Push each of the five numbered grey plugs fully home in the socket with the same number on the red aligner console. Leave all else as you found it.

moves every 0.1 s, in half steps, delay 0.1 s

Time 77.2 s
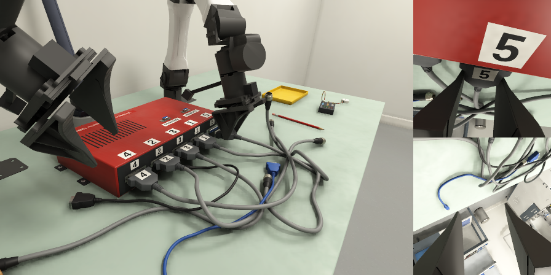C526 R468545332572569511527458586056 L518575406529594482555499583040

L481486493
hold
L487486491
hold
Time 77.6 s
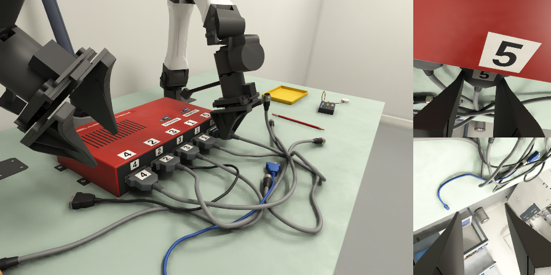C526 R468545332572569511527458586056 L516576406527595483555499583040

hold
L490486497494502499500
L490488502494502495500
L486488506
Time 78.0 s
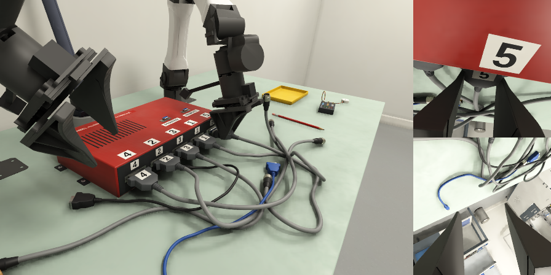C526 R468545332572569511527458586056 L516576406527595483555499583040

L481490511
L481490511
hold
L489492504496502498500
